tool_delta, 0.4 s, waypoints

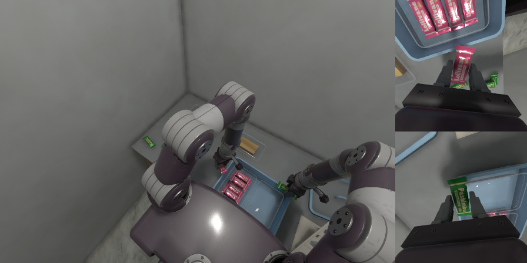R 438 807 203, 0 100 0, -63 0 -78, 39. L 121 806 333, -8 100 -6, -90 -9 -42, 39. Base. Camera 938, 0 83 56, 100 0 0

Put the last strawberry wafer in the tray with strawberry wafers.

R501500500500500500498 L618464515509500448498 B500500500
